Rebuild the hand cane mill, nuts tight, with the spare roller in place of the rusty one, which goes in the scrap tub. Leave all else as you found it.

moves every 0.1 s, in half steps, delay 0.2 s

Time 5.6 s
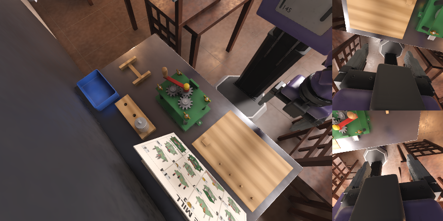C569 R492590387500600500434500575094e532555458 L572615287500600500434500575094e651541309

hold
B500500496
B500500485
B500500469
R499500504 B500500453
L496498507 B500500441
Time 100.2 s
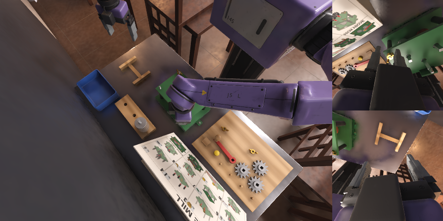C569 R448622374500600500406500534094e475570454 L504650296500600500500500600036e581566276

L531502523
L524510519
L515518510e507506493
L507516504
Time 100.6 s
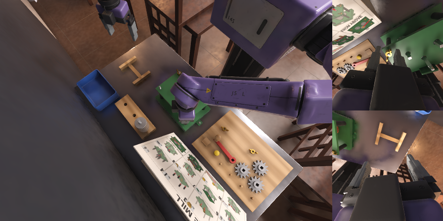C569 R449622374500600500406500534094e475570454 L509650299499600500500500600036e584565276

L504510501
hold
hold
hold
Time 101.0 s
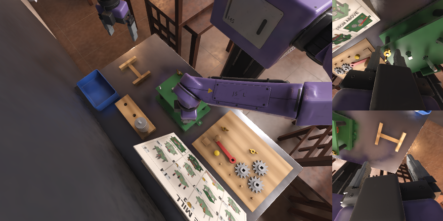C569 R449622374500600500406500534094e475570454 L510652299500600500500500600036e584566275

hold
L500500500500500500464
hold
hold
hold
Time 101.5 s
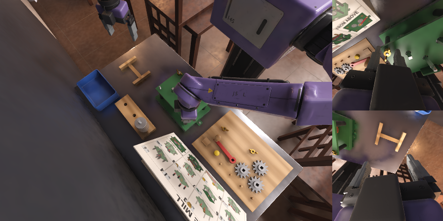C569 R449622374500600500406500534094e475570454 L510652299500600500500500600017e584566275

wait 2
L500492500
L500476500
L504458499
L513444496
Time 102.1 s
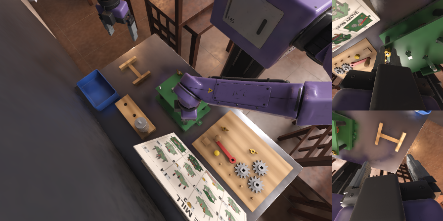C569 R449622374500600500406500534094e475570454 L510651299500600500500500600017e584565275

L535448490500504500500e548482492
L568464481500508500500e574492478
L596482470500512500500e601504468
L615492463501514499500e618514468
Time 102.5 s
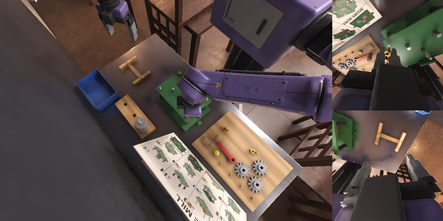C569 R448622374500600500406500534094e475570454 L514643298499600500502500600017e592562274

L623498463500514497500e626526471
L626500463500514497500e633538478
L625504464500516497500e636554484
L623512463500518497500e639574490
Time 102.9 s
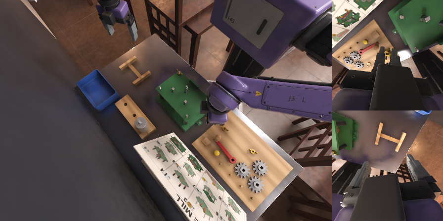C569 R449622374500600500406500534094e475570454 L535642291499600500510500600017e613566269

L616532467500520497500
L601560471500520497500
L578588479500518497500
L550608488499516499500
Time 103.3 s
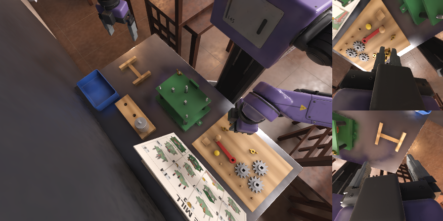C569 R449622374500600500406500534094e475570454 L554646285499600500520500598017e636581267

L527620493499514499500
L511624497499514499500
L504614499499514499500
L501594501499512501500
